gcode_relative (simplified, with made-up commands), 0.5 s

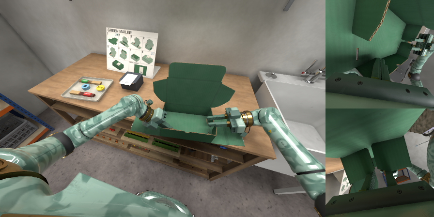R 504 -110 867, -15 93 -33, -99 -13 9, 27. L 424 66 844, 10 -74 -66, 7 -66 75, 0. Base. Head 17 50. Camera 168 23 1297, 62 19 -76, 29 -96 0

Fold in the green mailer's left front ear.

T1 G91 G1 X0.0 Y0.0 Z0.0 A0.0 B0.0 C0.0 S27.3
T2 G91 G1 X16.6 Y34.9 Z-0.2 A0.0 B0.0 C0.0 S5.0
